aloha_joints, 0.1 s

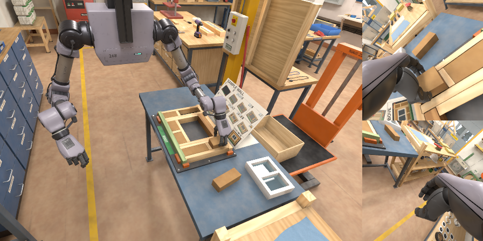R joints -11 24 127 35 -77 -14, 400 -291 161, 0 0 -100, 87 50 0, 29, tips 15 25 124, 22 69 126, 5 68 125, -11 40 66, -27 38 60. L joints -9 29 106 22 -64 7, 422 423 86, -11 6 -99, -99 1 11, 50, tips 15 -13 124, 23 -78 125, 5 -79 125, -12 -43 56, -28 -40 51. Torso joints 615. Base. Camera 1070 -152 894, -69 34 -64, 38 92 8
[-0.159, 0.514, 1.848, 0.383, -1.125, 0.125, 0.52, 0.015, -0.013, 0.124, 0.023, -0.078, 0.125, 0.005, -0.079, 0.125, -0.012, -0.043, 0.056, -0.028, -0.040, 0.051, -0.192, 0.422, 2.215, 0.609, -1.342, -0.241, 0.30, 0.015, 0.025, 0.124, 0.022, 0.069, 0.126, 0.005, 0.068, 0.125, -0.011, 0.040, 0.066, -0.027, 0.038, 0.060, 0.615, 0.000, 0.000, 0.000]

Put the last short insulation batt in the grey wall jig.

[-0.223, 0.555, 1.846, 0.428, -0.983, 0.161, 0.37, 0.016, -0.032, 0.121, 0.022, -0.069, 0.124, 0.005, -0.071, 0.123, -0.012, -0.042, 0.056, -0.027, -0.040, 0.051, -0.191, 0.424, 2.214, 0.610, -1.342, -0.240, 0.30, 0.015, 0.025, 0.124, 0.022, 0.069, 0.125, 0.005, 0.069, 0.125, -0.012, 0.040, 0.065, -0.027, 0.038, 0.059, 0.615, 0.000, 0.000, 0.000]
